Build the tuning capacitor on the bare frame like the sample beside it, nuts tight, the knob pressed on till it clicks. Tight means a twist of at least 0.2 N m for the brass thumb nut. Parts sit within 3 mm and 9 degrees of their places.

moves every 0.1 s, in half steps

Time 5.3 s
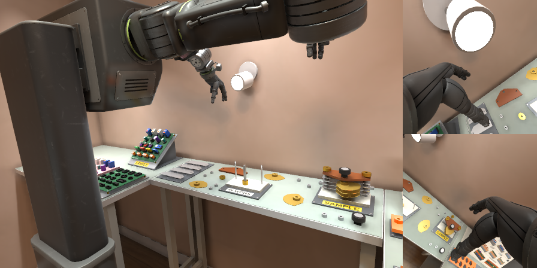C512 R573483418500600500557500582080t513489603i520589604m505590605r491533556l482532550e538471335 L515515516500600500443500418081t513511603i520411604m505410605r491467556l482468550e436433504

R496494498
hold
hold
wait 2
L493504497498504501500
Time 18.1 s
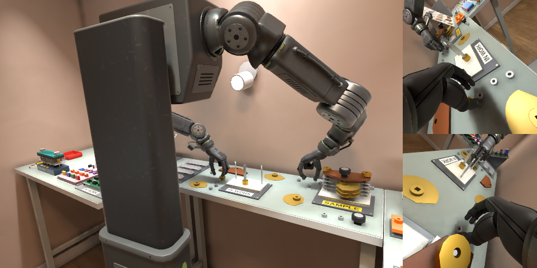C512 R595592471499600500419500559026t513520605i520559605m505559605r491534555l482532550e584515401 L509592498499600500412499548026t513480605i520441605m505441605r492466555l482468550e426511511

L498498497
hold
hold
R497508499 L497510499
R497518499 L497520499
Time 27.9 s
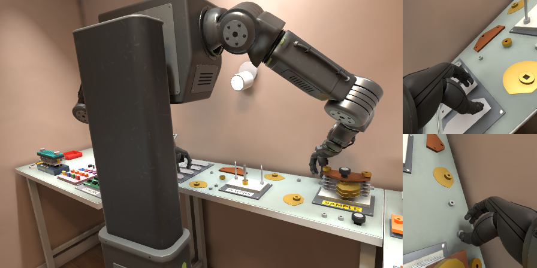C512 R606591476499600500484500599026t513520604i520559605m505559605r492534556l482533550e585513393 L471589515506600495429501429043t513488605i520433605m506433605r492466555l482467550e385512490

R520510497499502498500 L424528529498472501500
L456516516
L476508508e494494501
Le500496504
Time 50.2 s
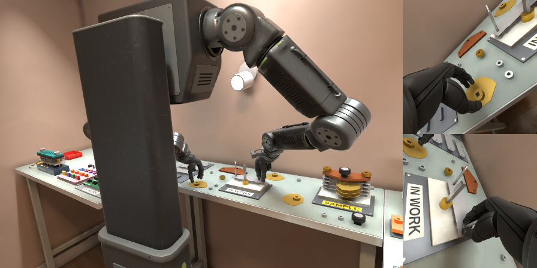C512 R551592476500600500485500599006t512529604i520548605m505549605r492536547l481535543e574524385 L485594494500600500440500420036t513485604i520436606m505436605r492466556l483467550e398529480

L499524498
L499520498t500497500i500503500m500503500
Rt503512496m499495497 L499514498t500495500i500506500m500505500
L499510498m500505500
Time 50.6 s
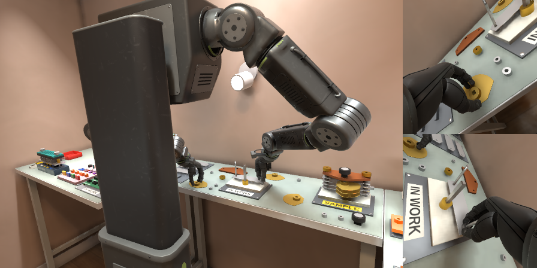C512 R551592476500600500485500599006t512529604i520548605m505548605r492536547l481535543e574524385 L485598494500600500440500420030t513482604i520440606m505439605r492466556l483467550e398530479

Lt500496500i500506500m500505500
Lt500496500i500506500m500505500
Lt500496500i500506500m500505500
Lt500496500i500506500m500505500
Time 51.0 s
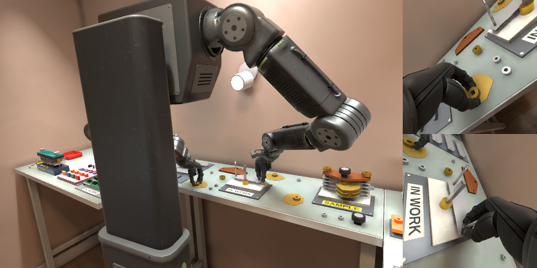C512 R551592476500600500485500599006t513529604i520548605m505548604r492536547l481535543e574524385 L485599494500600500441500420021t513479605i520446606m505445605r492466556l483467550e399530479

Lt500501500i500501499m500505500
Rm500496499 Lm500503500
Lt500493499i499504499m500501499r500500499
Lt501487497i499507499m500502498r500500497l500500498
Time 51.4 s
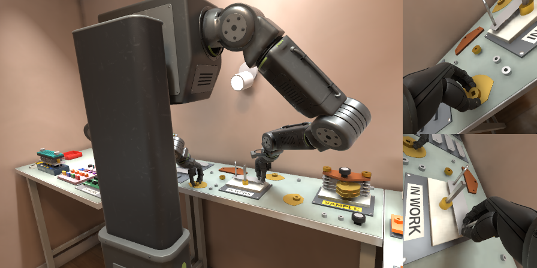C512 R551592476500600500485500599006t513529604i520548605m505548605r492536547l481535543e574524385 L485599494500600500440500420020t513479605i520447605m505447605r492466555l483467550e399530479

Lt500489498i499506499m500501499
Lt501490498m500503499
Rt501506498i499496499m500498499 L499492498t501490498i499507498m500504499r500500498l501500498
R499498498t500501500i500499500m500499500 L499476498500504500500t502489497r500500498
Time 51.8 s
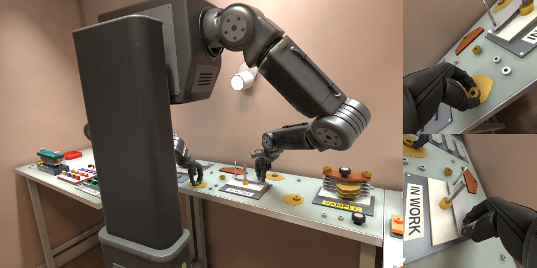C512 R551592476500600500485500599007t513529604i520549605m505548605r492536547l481535543e574524385 L485598494500600500440500420019t512478605i520447606m506446605r492466552l483467547e399530479

R499488498t500499500i500501500m500501500 L503452498500514500500r500500498l501500498
R499476498t500499500i500502500m500502500 L510426496500532500500m499504498r500500498l500500498e484466546
R499450498t500498500i500502500m500503500 L525408491500552500500m499505498r500500498l500500498e491456565
R499422498t500498500i500503500m500503500 L543402485500566500500t502488497i498508498r500500498l500500498e504452575
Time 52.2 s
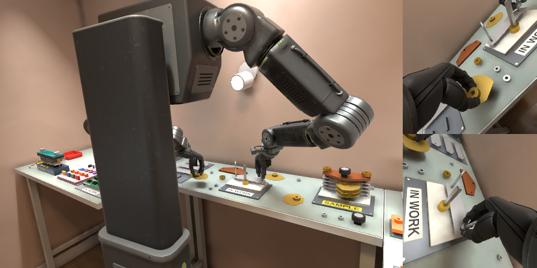C512 R551587476500600500485500599011t512527604i520551606m505551605r492536547l481535543e575523384 L487586493500600500426500432018t513478604i520447606m505447605r492466550l483467545e396526484

R502396499500506500500t500493500i500507500m500508500r500500501l501499502 L563408480500578500500t502487497i498509497r500500498l500499498
R503378498500512500500t500495500r500498505l501498503 L580420474500586500500t502486496m500505498r500499498
R514380496500522500500t500496500l500498505 L595436467500592500500
R528394492500528500500m501502500r500499503l500499503 L604450466500596500500t501486496l500499499
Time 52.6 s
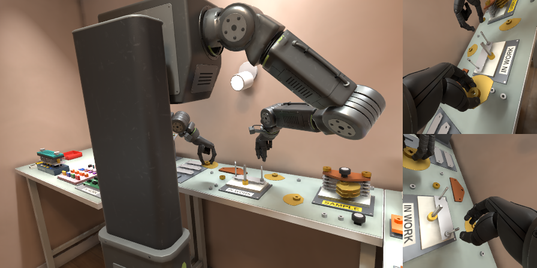C512 R552568476500600500492500600023t512521604i520557606m505558605r492534552l482533547e579518383 L500574489500600500403500474018t513478604i520447606m505447605r492466548l482466543e403520497

R551420487500534500500t500498500i500502500m501501500r500500502 L612462463499596498500
R572444483500540500500r500500502l501500501 L616470463499596498500
R595470478500548500500 L622476461499594498500r499499499l500499500
R616494475500558500500r500500502l500500501 L624480460499590498500
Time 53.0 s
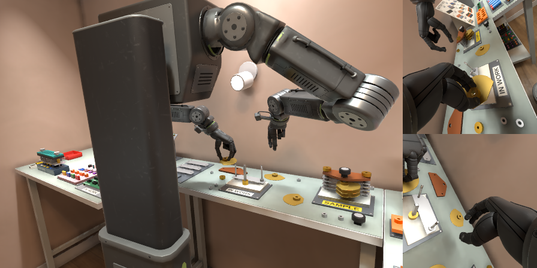C512 R564559473500600500516500599026t512520604i520559606m506559605r492534554l482533548e582512379 L519570483499600500404499527018t512478604i520448606m505447605r492465547l482465543e423514509

R631518472500568500500r500500502l500500502 L614488464499576498500
R640532471500574500500 L590502470499558498500
R642542470502580499500 L558510480499536498500
R642544470501582497500 L529508489
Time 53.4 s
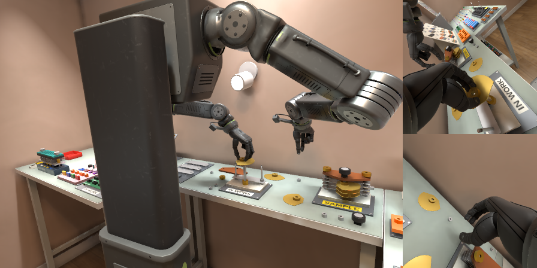C512 R588564469499600500555500584026t512520604i520559606m506559605r492534555l482533550e582511374 L534570479500600500417500556018t512478604i520448606m505447605r491465547l482465543e445510511

R639546470501584497500
R641546469499586498500 L499500498502502499500
R642548470499584498500
R642550470499582498500
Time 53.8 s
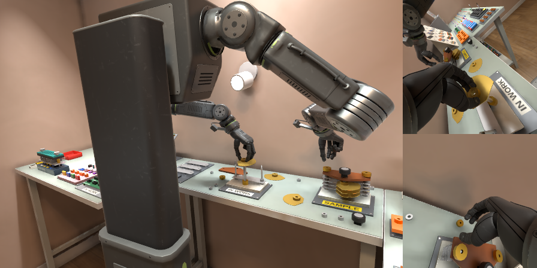C512 R611572464499600500587501549026t512520604i520559606m506559605r492534555l482533550e578517377 L534571479500600500418500558018t512478604i520448606m505447605r491465547l482465543e446510510

R642552470499580498500
R640554471499576498500
R630560473499568498500
R617566476499560498500 L497498499
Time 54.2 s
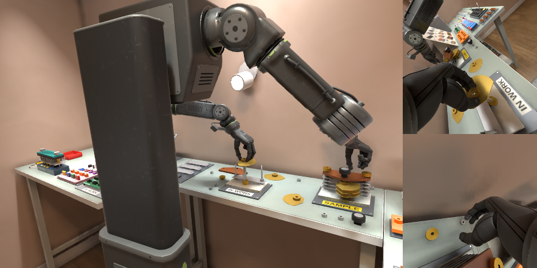C512 R632580460499600501599501514026t512520604i520559606m506559605r492534555l482533550e576522389 L535571479500600500418500558018t512478604i520448606m505447605r491465547l482465543e446510510

R590568482498546497500
R558564487498534497500
R529550494498520497500
R508528497499510498500
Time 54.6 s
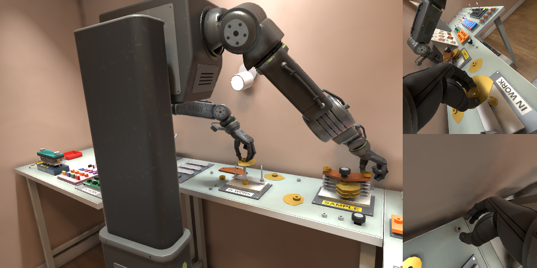C512 R645591458500600500600500490026t512520604i520559606m506559605r492534555l482533550e575523403 L535571479500600500418500558018t512478604i520448606m505447605r491465547l482465543e446510510

R500510500
hold
hold
hold
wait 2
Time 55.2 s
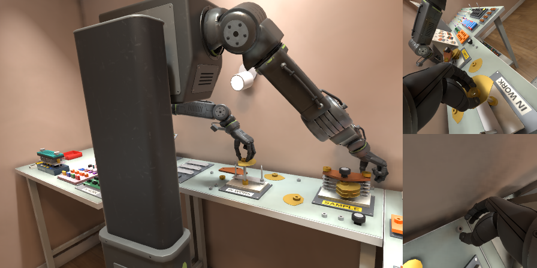C512 R645592458500600500599500489026t512520604i520559606m506559605r492534555l482533550e575524404 L535571479500600500418500558018t512478604i520448606m505447605r491465547l482465543e447510510

R496496500 Li499510497m500504499r500499500
hold
hold
hold
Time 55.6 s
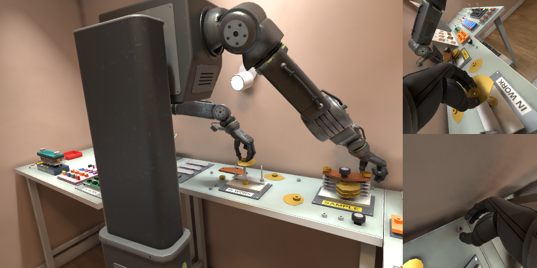C512 R645592458500600500599500489026t512520604i520559606m506559605r492534555l482533550e575524404 L535571479500600500418500558018t512478604i521448606m505447606r491464547l482465543e447510510

R496508498 L497504499494496499500
R495518496 L497508499491492496500
R495526496 L497512499t503487497m500505498
R495526496 L497514499
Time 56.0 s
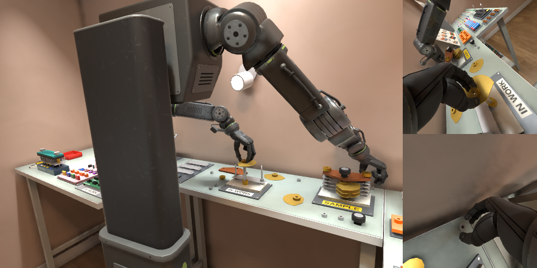C512 R645595457500600500599500489026t512520604i520559606m506559605r492534555l482533550e575524405 L535572479501600496417503555018t512478604i521448606m505447605r491464547l482465543e445511510

R494522499 L497514499
R496518498t500503500i500496500m500497500 L497514499
R497512499t500508500i500491500m500492500 L496516498
R497508499t501504500i500496500m500498500 L496518498e505504497
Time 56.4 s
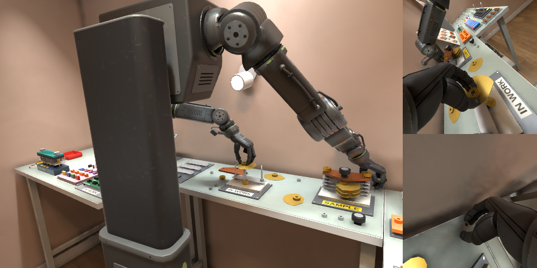C512 R645599457500600500599500489017t512524604i520554606m506554605r492534555l482533550e574524408 L535575478502600496416503555018t513478604i521448606m505447605r491464547l482465543e445512509

Rt501507499i499496499m500497499r500500499l500500499 L496528498e507506493
R497500499t500502500i500495500m500496500r499500500l501500500 L497538499
Rt500503500i500495500r500500501l500500501 L497552499
Rt500502500m500496500r500500501l500500501 L497560499
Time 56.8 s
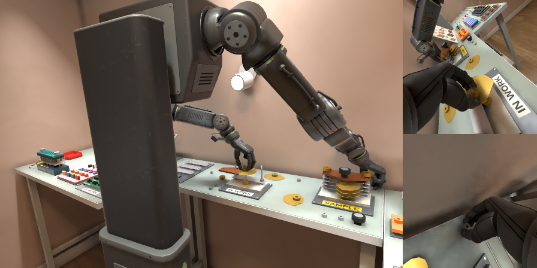C512 R645599457500600500599500489011t513527604i520550606m506551605r491534555l482533550e574524408 L535580478501600496416503555018t513478604i521448606m505447605r491464547l482465543e446514507

Rt500499500m500499500 L497558499
Rt500505499i499497499m500498499r500500499l500500499 L497548499
Rt501510497i499494498m499496498r500500497l501500498 L497532499
Rt501514495i499494497m499494497 L497520499
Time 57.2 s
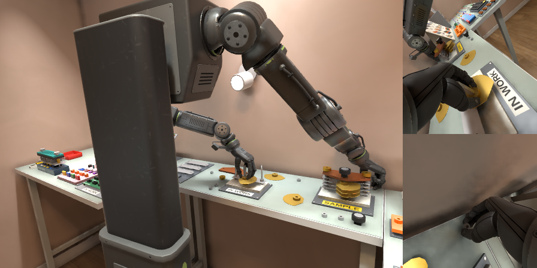C512 R645599457500600500599500489008t513528604i520548605m505550605r492534555l482533549e574524408 L535589478501600496416503555018t513478604i521448606m505447605r491464547l482465543e448518504

Rt501512496i499494498l501500498
Rt501512496i499493498m500494498r500500498l501500498
Rr500500498
Ri498492497r500500498l500500498 Li497510496
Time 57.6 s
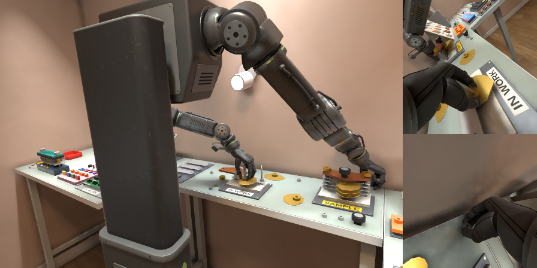C512 R645599457500600500599500489006t512530604i521548606m505549605r492534552l483533547e574524408 L535590478501600496416503555018t513478604i521448606m505447605r491464547l482465543e448518503

Rr500500498l500500498
hold
R497490499t502511496r500500498l500500498 Lt501493498i500506498m500502499
R494478499 L497496499t500499500i501500500m500500501
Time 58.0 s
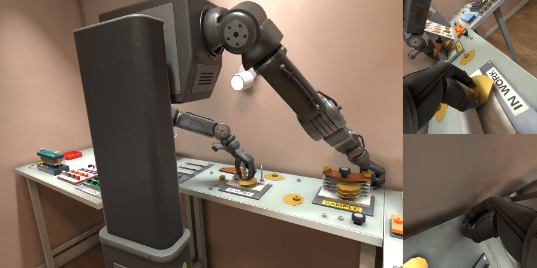C512 R645599457500600500599500489006t512529604i520548605m505549605r492534550l482533545e574524408 L535590478501600496416503555019t513478604i520447605m505447605r491464547l482465543e448518503

R485460502502496499500e509500461 L497488499t500501500i501499500m500499500
R463440509502488499500r500501498l500501499 L496476498t500502500i500499500m500498500
R435428517500478500500 L496452498t500502500i500498500m500498499
R405422526500468500500 L496426498t500503500i500497500m500497500
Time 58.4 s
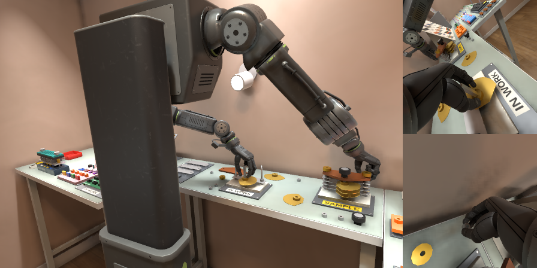C512 R639590459500600500600500497006t512529604i520548605m505549605r492534548l482534543e575525400 L535586478502600496416503555023t513481605i521445606m505445605r491464547l482465543e447517505

R384424533500462500500 L496412500497498499500t500505500i500491500m500493500r500502502l500501502e488462533
R371428538500456500500 L492412505497496499500t500503500r500502503
R366430539498454501500r499501499l500501499 L476432518497486499500i499495500r500501506l501502505
R366432539499450503500 L451456538500476500500r500501505l500501503
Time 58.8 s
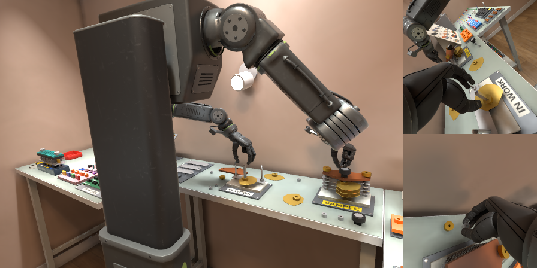C512 R619578465501600500598499520006t512529604i520548605m505549605r492535547l482534543e573525388 L533572480502600496414504551034t513484605i520437606m505438605r491466552l482467546e444511510

R365432540499448503500e504488469 L424482559500460500500t500503500i500497500m500496500l500500503
R365432540501444502500e508488479 L402502578498446501500t500505500i500495500m500494500r500500502l500500501
R365432540500444500500e510488489 L388516589498432501500r500500502l500500501
R365432540500442500500 L383524592497424502500l500500501
